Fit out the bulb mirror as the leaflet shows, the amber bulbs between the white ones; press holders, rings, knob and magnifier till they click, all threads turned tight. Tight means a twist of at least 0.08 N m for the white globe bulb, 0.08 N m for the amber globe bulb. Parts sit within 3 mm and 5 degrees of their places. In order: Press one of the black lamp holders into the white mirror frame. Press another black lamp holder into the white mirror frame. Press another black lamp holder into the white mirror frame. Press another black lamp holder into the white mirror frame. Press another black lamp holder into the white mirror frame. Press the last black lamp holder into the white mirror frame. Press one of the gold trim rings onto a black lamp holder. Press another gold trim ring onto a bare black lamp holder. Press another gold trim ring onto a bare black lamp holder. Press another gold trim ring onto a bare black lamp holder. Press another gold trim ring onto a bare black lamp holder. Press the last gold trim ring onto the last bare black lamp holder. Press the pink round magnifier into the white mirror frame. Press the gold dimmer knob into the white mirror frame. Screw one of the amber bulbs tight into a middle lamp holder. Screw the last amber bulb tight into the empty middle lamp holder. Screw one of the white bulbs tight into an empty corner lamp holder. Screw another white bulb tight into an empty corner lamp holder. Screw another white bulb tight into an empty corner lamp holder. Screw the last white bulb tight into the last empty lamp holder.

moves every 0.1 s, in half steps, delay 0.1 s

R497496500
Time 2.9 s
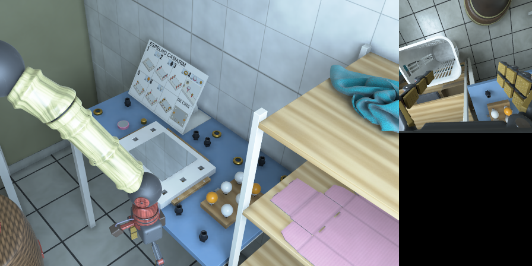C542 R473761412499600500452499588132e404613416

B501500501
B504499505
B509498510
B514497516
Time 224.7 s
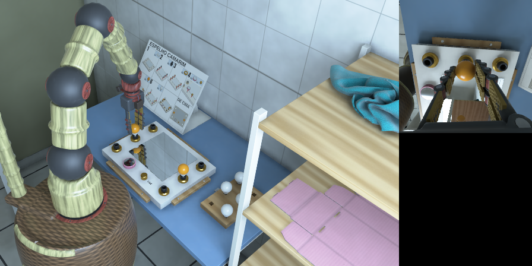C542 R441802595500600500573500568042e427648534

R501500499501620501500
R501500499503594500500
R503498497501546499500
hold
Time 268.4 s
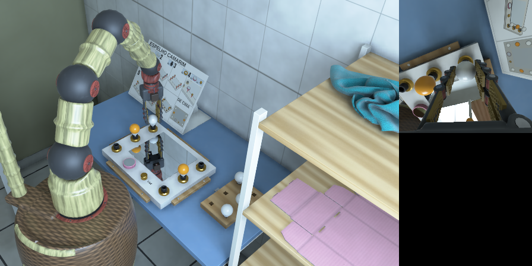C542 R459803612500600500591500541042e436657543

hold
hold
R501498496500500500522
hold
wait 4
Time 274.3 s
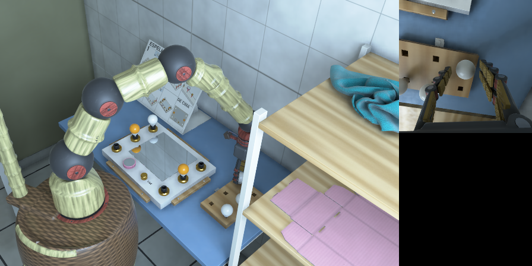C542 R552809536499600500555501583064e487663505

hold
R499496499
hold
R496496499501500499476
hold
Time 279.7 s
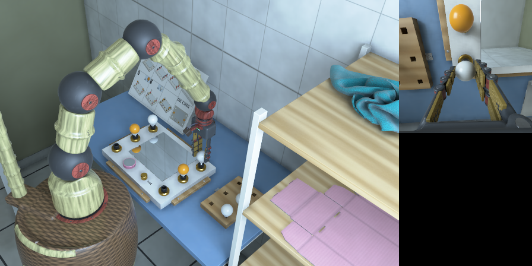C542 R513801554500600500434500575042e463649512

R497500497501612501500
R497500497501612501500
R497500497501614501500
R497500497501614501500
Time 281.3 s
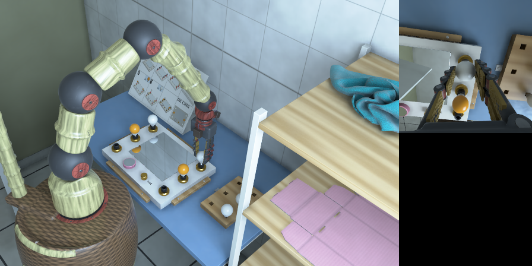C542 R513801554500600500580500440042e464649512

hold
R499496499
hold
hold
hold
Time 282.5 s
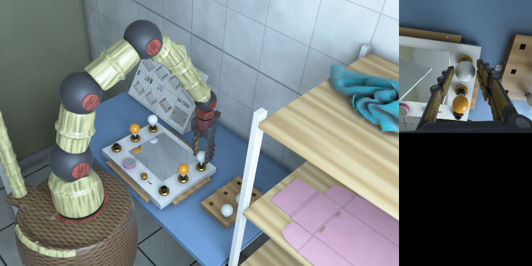C542 R514801554500600500580500439054e464649512

R496498499500460500500
R496498499500414500500
R497498497500388497500
R497498497500380497500
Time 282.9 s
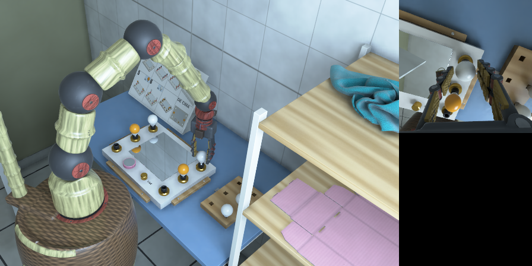C542 R513801554500600500594500467054e464649512

R496496499500380500500
R497494500500380500500
R499496499499380499500
R499496499499380499500
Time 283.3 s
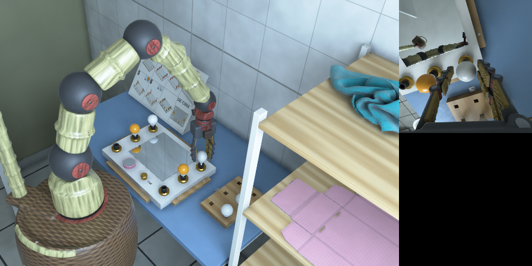C542 R513801554500600500585500553054e464649512

R499496499500382500500
R499496499500382500500
R497496497499380499500
R499496499499380499500
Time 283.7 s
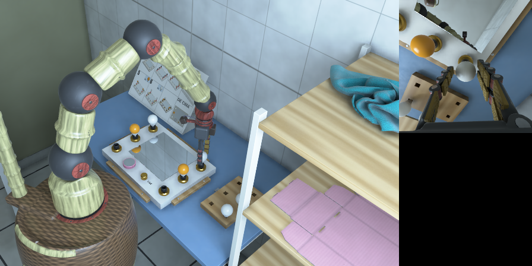C542 R513801554500600500512500599054e464649512

R499496499499380499500
R499496499500380500500
R496496499500382500500
R499496499499382499500
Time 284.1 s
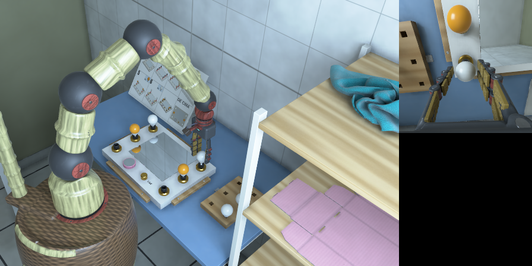C542 R513801554500600500429500570054e464649512

R499496499499380499500
R497496500500380500500
R496498499500380500500
R497498497500380497500
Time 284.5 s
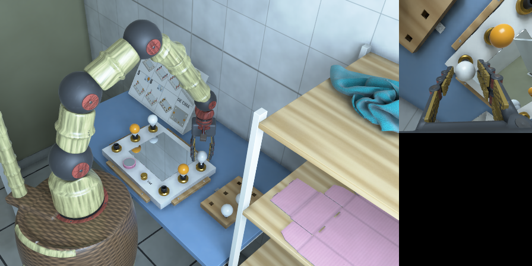C542 R513801554499600500401499489054e464649512

R497498497500382497500
R497496500499382499500
R497496500500380500500
R499496499500380500500
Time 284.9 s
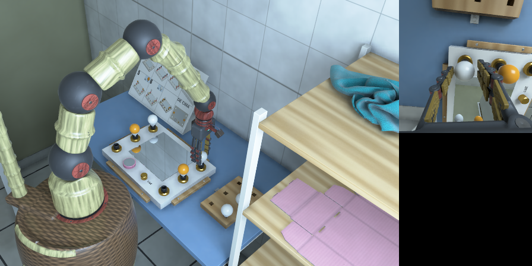C542 R513801554500600500446500416054e463649512

R499496499499382499500
R499496499499384499500
R497496500500420500500
R497496497500468500500
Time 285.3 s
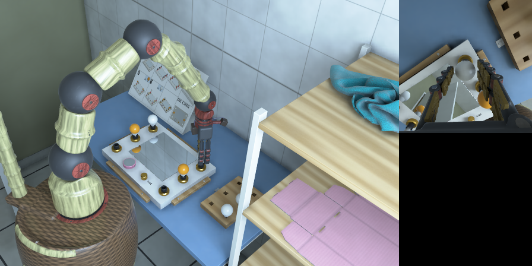C542 R513801554500600500532500405054e463649512

hold
hold
R497498500500500500485
hold
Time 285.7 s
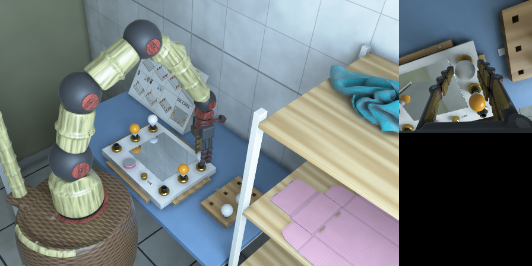C542 R513801554500600500545500411054e463649512

hold
hold
hold
hold
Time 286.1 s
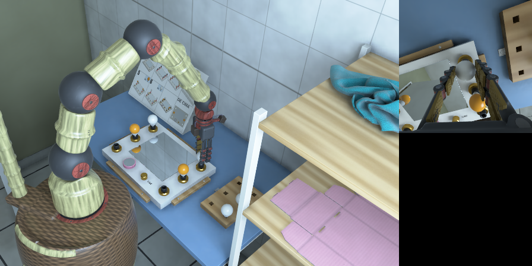C542 R513801554500600499545500411043e464649512

R499496499501504499500
R499496499501542499500
R499498499501588501500
R499498499501612501500
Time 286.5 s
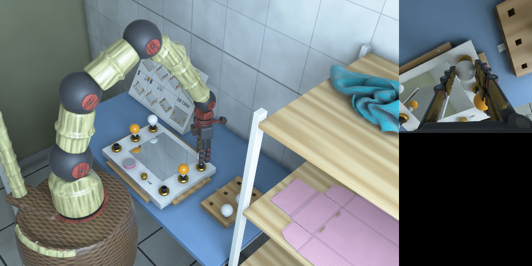C542 R513801554500600500525500403042e463649512

R499498499500618500500
R499498499500620500500
R497498497501620501500
R497498497501620501500
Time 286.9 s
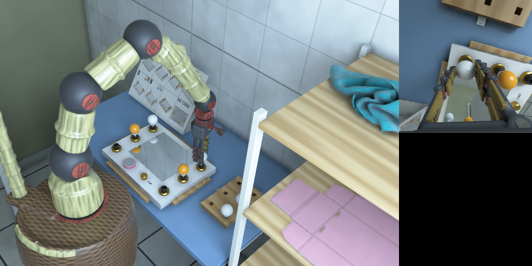C542 R513801554500600500441500419042e464649512

R497498497500620500500
R497498497500618500500
R497498497501618499500
R497498497503620500500
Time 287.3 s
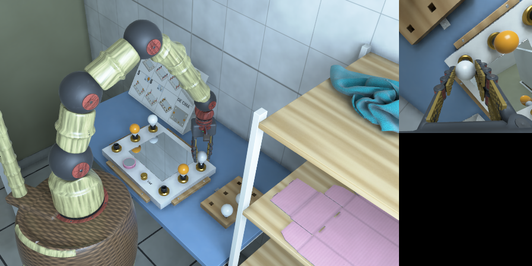C542 R513801554500600500400500496042e464649512

R497498497501620501500
R497498497500620500500
R497498497500620500500
R497498497500620500500
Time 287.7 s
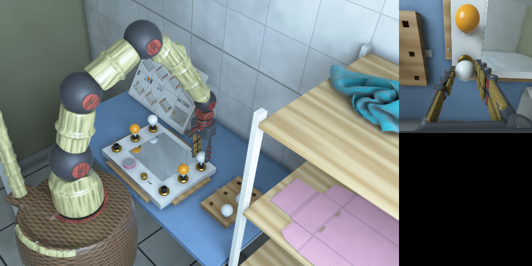C542 R513801554500600500434500576042e464649512

R497498497500620500500
R497498497500618500500
R496498499500618500500
R496498499500620500500
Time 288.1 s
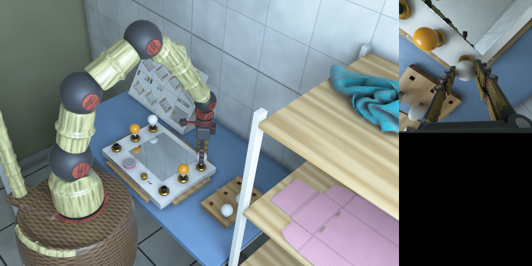C542 R513801554500600500518500598042e464649512

R496498499500620500500
R496498499501620501500
R497498500501620501500
R499498499500620500500
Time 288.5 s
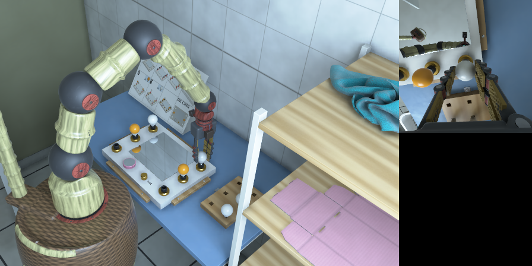C542 R513801554500600500588500547042e464649512

R499498499500618500500
R497498500500618500500
R497498500501616501500
R499498499500580500500
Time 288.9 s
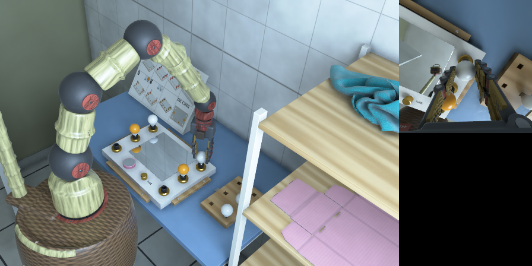C542 R513802554500600500592500461042e464649512

R499498499500532500500
hold
hold
R499498499501500499512
hold
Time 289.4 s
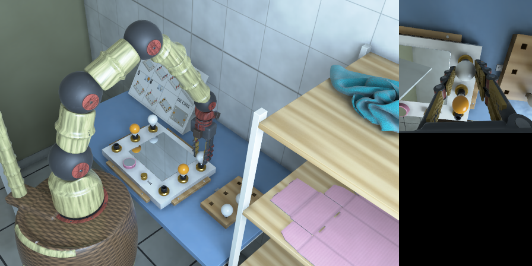C542 R513802554500600500580500440042e464649512

hold
hold
hold
hold
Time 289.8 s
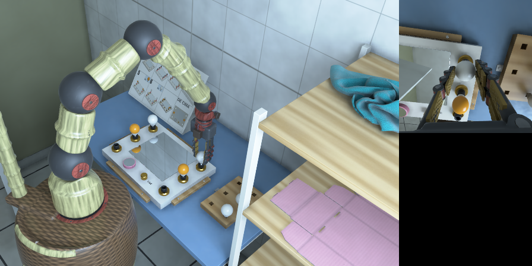C542 R513802554500600500580500440047e464649512

hold
hold
R497496500500482500500
R497496500500436500500
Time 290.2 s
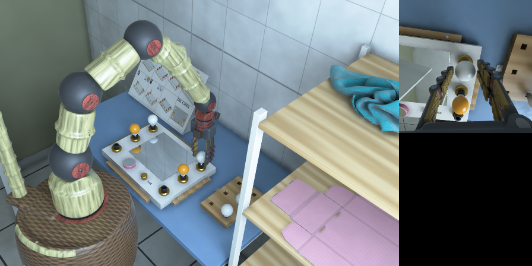C542 R513802554500600500583500444054e464649512

R499496499499398499500
R497496497499384499500
R496496499500380500500
R497496497500380500500
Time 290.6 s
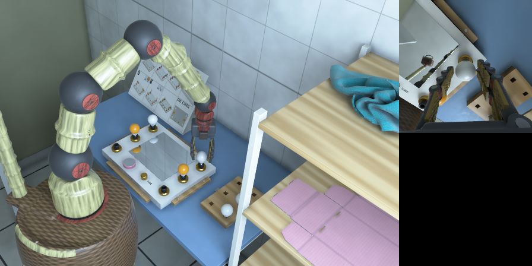C542 R513802554500600500599500511054e464649512

R499496499499380499500
R499496499499380499500
R497496500500382500500
R499496499500382500500
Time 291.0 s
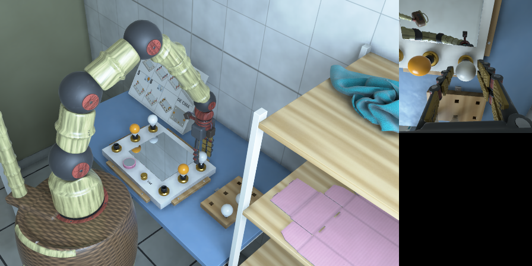C542 R513802554500600500553500585054e464649512

R499496499499380499500
R497496497499380499500
R496496499500382500500
R499496499500382500500
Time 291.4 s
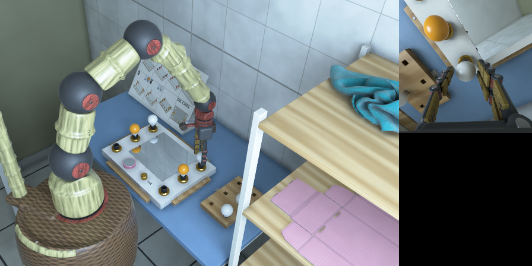C542 R513801554500600500457500590054e464649512

R499496499499380499500
R499498499499380499500
R497498500500380500500
R499496499500382500500
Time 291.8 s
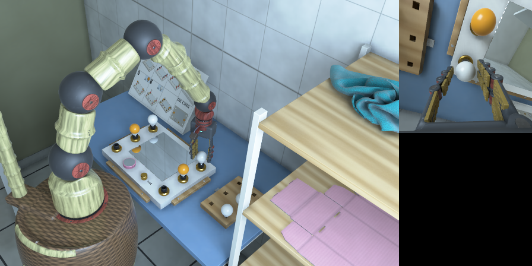C542 R513802554500600500403500522054e464649512

R497496497499382499500
R497496497499380499500
R497498500500380500500
R497496500501382499500
